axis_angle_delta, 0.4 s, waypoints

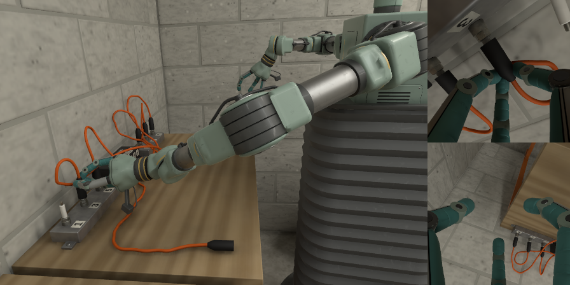R 432 -421 188, 54 -10 -84, 14 99 -3, 70, tips 0 -43 147, 37 22 147, -37 21 147. L 757 336 100, 98 13 -18, -12 99 6, 8, tips 0 27 145, 2 -2 147, -6 3 147. Base. Camera 270 898 425, 23 -91 -34, -97 -23 -4

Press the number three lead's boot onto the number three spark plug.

right position: 0.2 0.1 0.0; rotation: -0.70 0.71 -0.05 0.1; gripper: 7.0; thumb: 0.0 0.0 0.0; index: 0.0 0.0 0.1; middle: 0.0 0.0 0.0
left position: -0.2 0.0 -1.2; rotation: -0.81 0.58 -0.11 2.5; gripper: 4.8; thumb: 0.0 -3.4 -2.0; index: -4.1 2.4 -5.1; middle: 4.4 2.0 -4.9
base: 0.0 0.0 0.0
